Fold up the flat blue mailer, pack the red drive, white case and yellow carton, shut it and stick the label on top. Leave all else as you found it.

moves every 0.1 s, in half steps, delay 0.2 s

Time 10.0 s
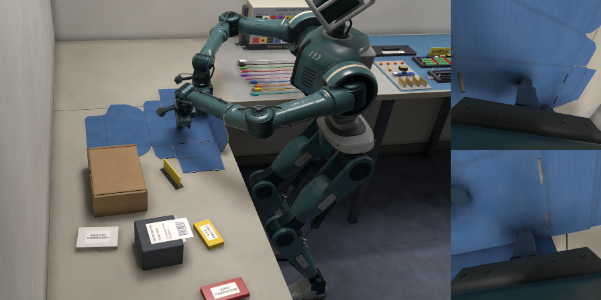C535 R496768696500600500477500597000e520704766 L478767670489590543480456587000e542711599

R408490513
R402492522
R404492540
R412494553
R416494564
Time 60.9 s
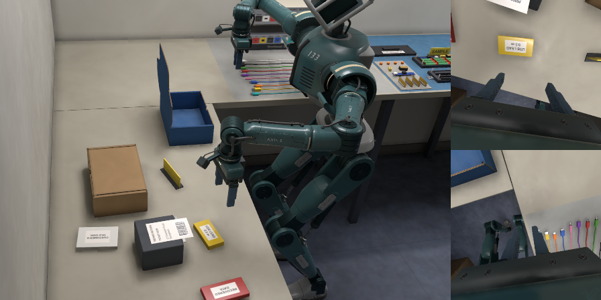C535 R530732730500600500482500598026e548686802 L518740544499600501465499594085e594688550

L508502461
L499500487
hold
hold
hold
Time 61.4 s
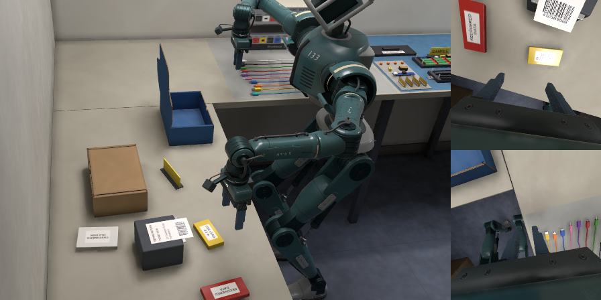C535 R530732730500600500482500598026e548686802 L523741525500600501465499594085e593689551

hold
hold
R502498501 L502498501
R504498501 L503496502
L504496501
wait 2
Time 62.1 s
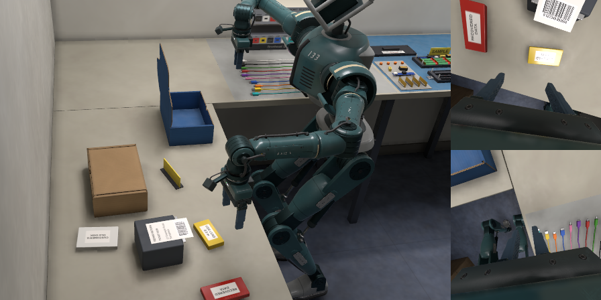C535 R530731730500600500481500598026e548686802 L523740526500600500465500594085e593688550

hold
B501502500
B503507501
B507514503
B511521504
B514527505
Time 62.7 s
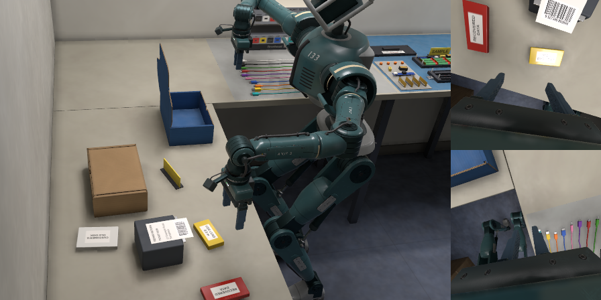C535 R530732728500600500481500598026e548686800 L523740524500600500465500594085e594688549

L498502499 B515531505
B516533505
B518534505
B518534506
B517532506
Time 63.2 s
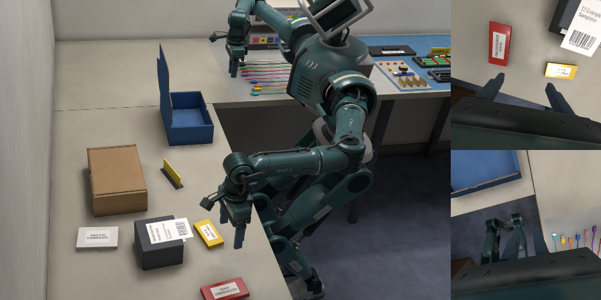C535 R524731709500600500480500598026e542686784 L521740505500600500463500593085e592688533

B514529505
B512525504
B510520503
B507514502
R500500503 B504507501
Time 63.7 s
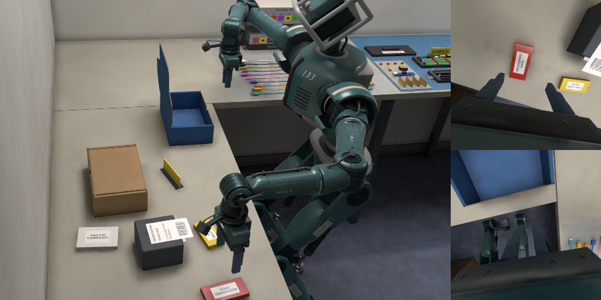C535 R519731690500600500478500597026e534686764 L519740486500600500461500592085e589688515

hold
hold
hold
hold
L500508500500500500492
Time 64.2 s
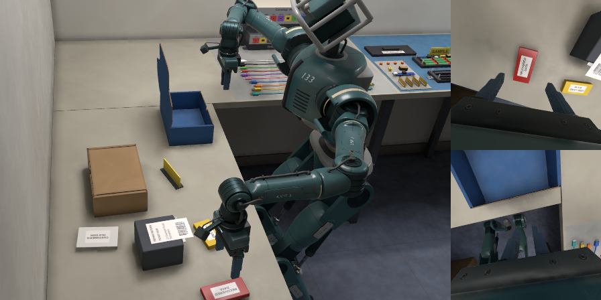C535 R518731687500600500477500597026e533686760 L519740483500600500461500592085e588688511

L500542500
L501580498500502500500
L504604498
L504606498500502500500
L504580498
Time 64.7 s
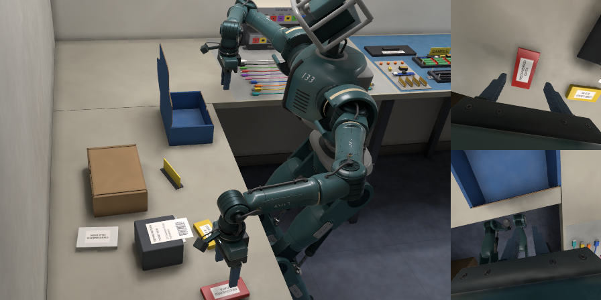C535 R518731687500600500477500597026e533686760 L519752483500600500462500592077e589691511

L501550498499500502476
L500522500
L500508500
hold
hold
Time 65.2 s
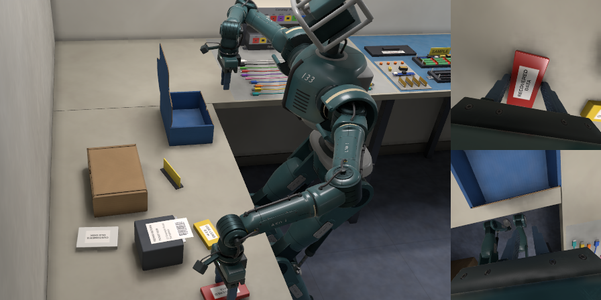C535 R518731687500600500477500597026e533686760 L520767483500600500462500592060e587697511

hold
L500494500
L500470500
Re500500500 L499440502e506476499
L497402508
L495382521
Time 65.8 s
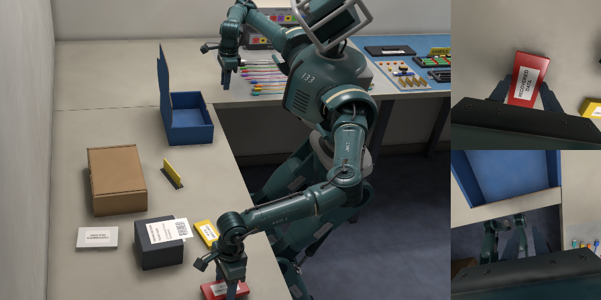C535 R518731687500600500477500597026e533686760 L519763482500600500462500592057e588696511

L489400558501502498500
L480438598
L475472624500504500500
L473492633e490490503
L474502635503504500500e474490506
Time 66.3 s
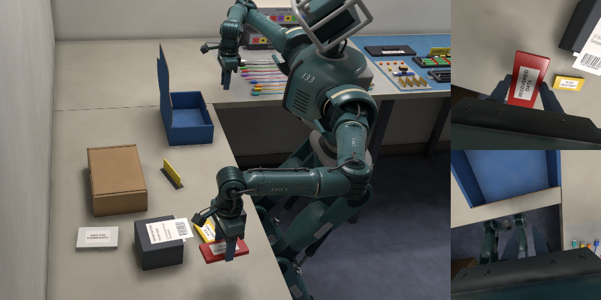C535 R518731687500600500477500597026e533686760 L516740498500600500463500593057e590689510

L473502637503504500500e459490510
L473502637501506498500e448490515
L473500637e440490519
L473500637500504500500e434488525
L472500634502504501500e425486533
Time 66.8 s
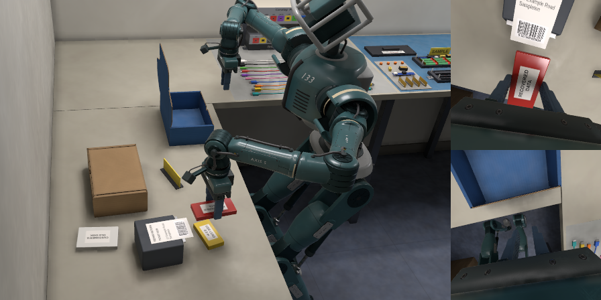C535 R518732687500600500477500597026e533686760 L509740534500600500467500594057e583687512

L471500636502506501500
L472498634
L472500634500504500500
L472500634500506500500e415488570
L472500634e419490578
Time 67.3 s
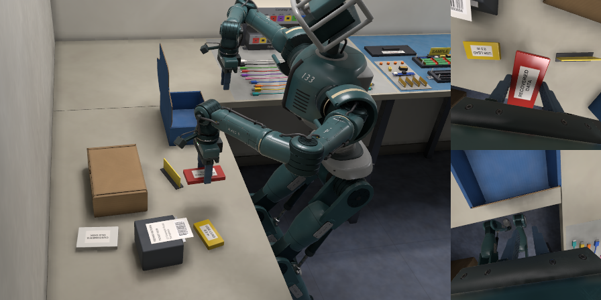C535 R518731687500600500477500597026e533686760 L502740571500600500471500596057e562684522

L472498634502504501500e423494585
L473498633502504501500e429492594
L473498633502506501500
L472498634
L472500634499504502500
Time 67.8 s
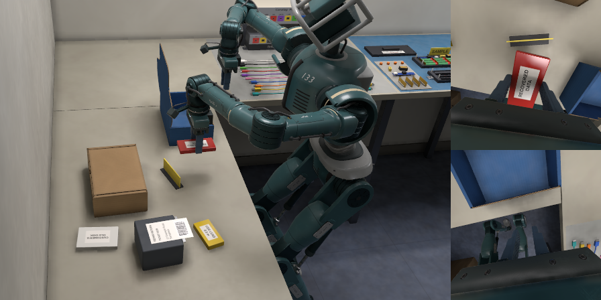C535 R518731687500600500477500597026e533686760 L494740608501600500475500597057e541682544

L471500636e462504625
L472500634502502501500e473502630
L472502634502502501500e484508638
L472504627e497514640
L481510589
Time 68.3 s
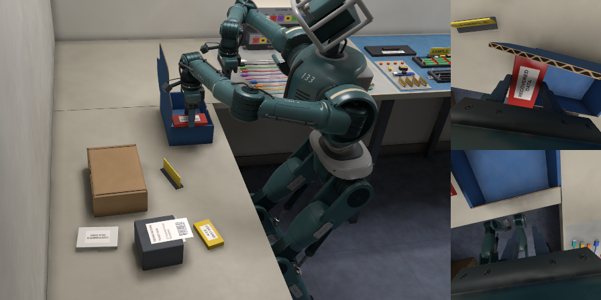C535 R518731687500600500477500597026e533686760 L487740644501600500477500597057e528682577

L490514546
L494510513
hold
L498500499
hold
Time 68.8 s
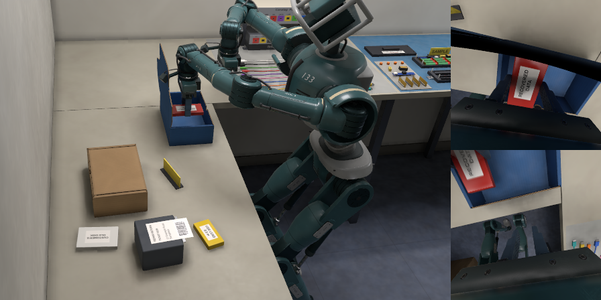C535 R518731687500600500477500597026e533686760 L484743661500600500478500598057e529686600

L498506499
L499536502
L499572502499498502500
L499592502
L499592504e502546511
L500568503e501534513
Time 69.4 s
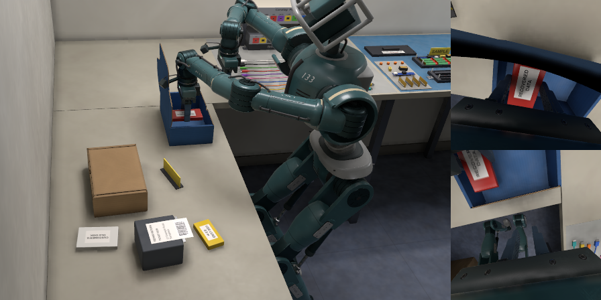C535 R518731687500600500477500597026e533686760 L484751661500600500477500597057e528691600

L499540502500500500511e504520505
L500516500
L500506500
hold
L500492500
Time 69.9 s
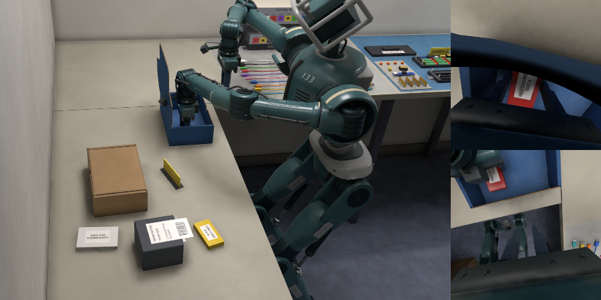C535 R518731687500600500477500597026e533686760 L484766661500600500477500597066e529699603

L501458498
L503420495
L508392486
L512382469e498428454
L526412435500498500500e499436414
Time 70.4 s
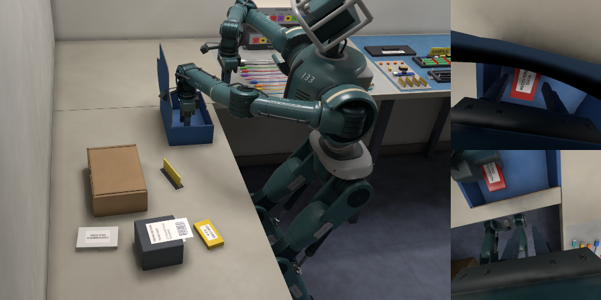C535 R518731687500600500477500597026e533686760 L484758661500600500477500597068e528694601

L541448399499496502500e504454376
L549478378498494503500e514474358
L549494373498494503537e526484362
L550502369498494503500e538488365
L548504368498492503500e549490373
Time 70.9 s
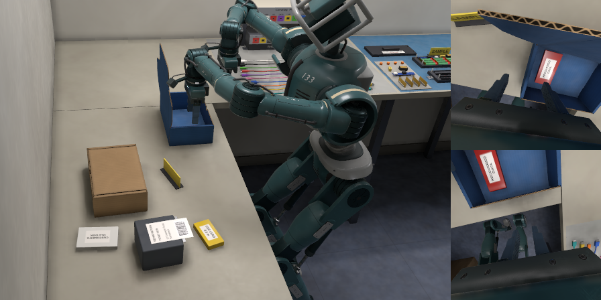C535 R518731687500600500477500597026e533686760 L492738641497600499475500597068e529680576

L538504365497492505500
L525504363495492504500
L510504363496494502500
L500506361498494503500e574510412
L496506363497492505500e575510423
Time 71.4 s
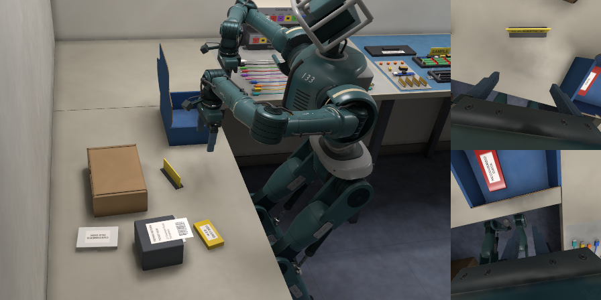C535 R518731687500600500477500597026e533686760 L502738606492600497468501595105e543678542

L493504363497492505500e576512433
L493502363497494505500e577512442
L491502362498492506500e577514449
L492502365498492506500e569512460
L492504365497494505500
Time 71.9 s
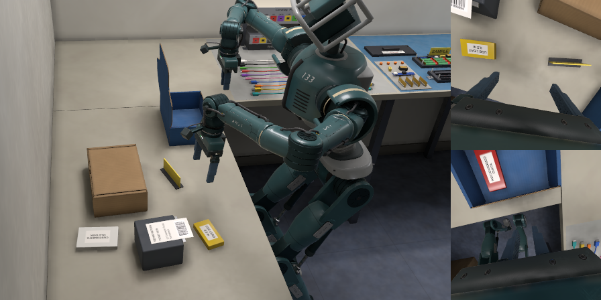C535 R518731687500600500477500597026e533686760 L501739569488599494462501593105e563681522

L492502365497494505500
L493504363498492506500
L493502363497492508500
L492502365497494508500e529504491
L492502365498496503500
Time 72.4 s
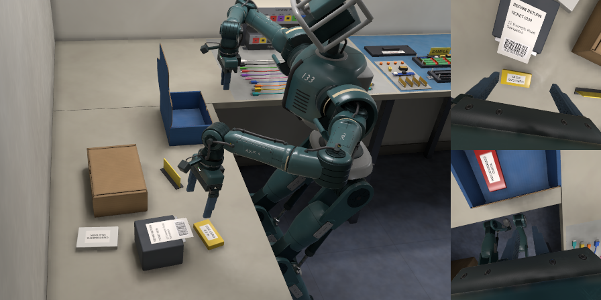C535 R518731687500600500477500597026e533686760 L499739532483598491456500590105e580686513

L492500365
L492502365
L492502372499500502500
L493500412
L496500461
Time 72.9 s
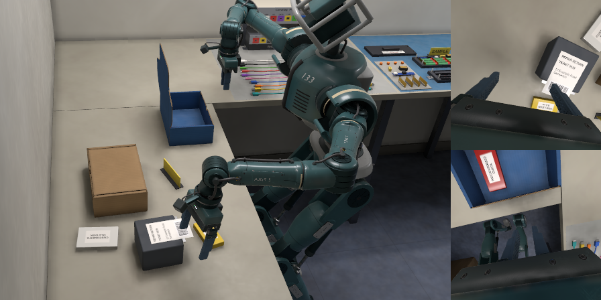C535 R518731687500600500477500597026e533686760 L497740495481598490453500588105e582688513

L495500489
L498500499
hold
hold
hold
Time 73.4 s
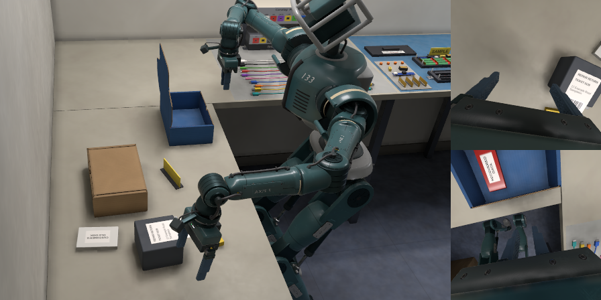C535 R518731687500600500477500597026e533686760 L496740482480597490453500588105e578689514

B500500499
B502500491
B506500475
B511501457
B515502444
B517502437
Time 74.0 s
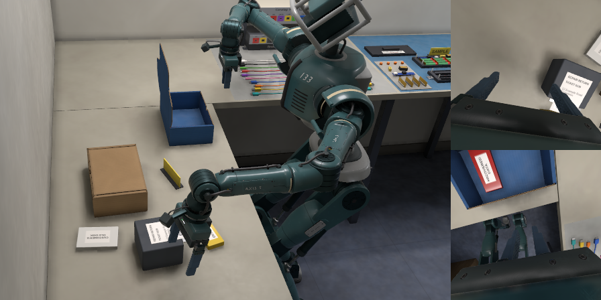C535 R519731691500600500482500598026e535686762 L487740487479597491458500591105e573689514

B517501434
B516501437
B514501445
B511501458
B507501475
